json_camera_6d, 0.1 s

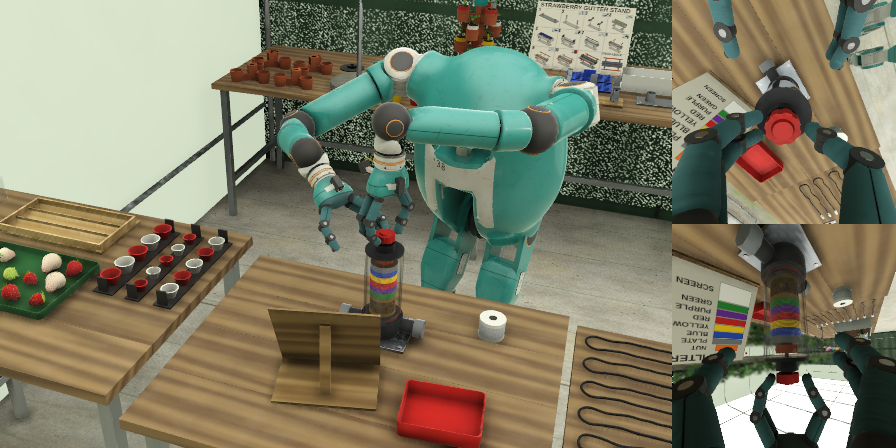R 48 26 1549, 49 79 -38, 82 -27 50, 110, tips 0 -64 146, 12 63 147, -12 63 147. L 100 15 1467, -1 87 49, 82 -28 50, 46, tips 0 32 145, 12 -31 147, -12 -31 146. Base. Camera 975, 1 -87 -49
{"right": {"position": [0.048, 0.026, 1.549], "rotation": [-0.295, 0.556, 0.777, 0.821, -0.268, 0.504], "gripper": 0.110, "thumb": [0.000, -0.064, 0.146], "index": [0.012, 0.063, 0.147], "middle": [-0.012, 0.063, 0.147]}, "left": {"position": [0.100, 0.015, 1.467], "rotation": [-0.574, -0.405, 0.711, 0.819, -0.276, 0.504], "gripper": 0.046, "thumb": [0.000, 0.032, 0.145], "index": [0.012, -0.031, 0.147], "middle": [-0.012, -0.031, 0.146]}, "base": [0.000, 0.000, 0.000]}

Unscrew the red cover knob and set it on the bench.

{"right": {"position": [0.048, 0.025, 1.550], "rotation": [-0.295, 0.556, 0.777, 0.821, -0.268, 0.504], "gripper": 0.110, "thumb": [0.000, -0.064, 0.146], "index": [0.012, 0.062, 0.146], "middle": [-0.012, 0.062, 0.146]}, "left": {"position": [0.100, 0.016, 1.467], "rotation": [-0.403, -0.451, 0.796, 0.915, -0.193, 0.354], "gripper": 0.046, "thumb": [0.000, 0.032, 0.145], "index": [0.012, -0.031, 0.146], "middle": [-0.012, -0.031, 0.146]}, "base": [0.000, 0.000, 0.000]}
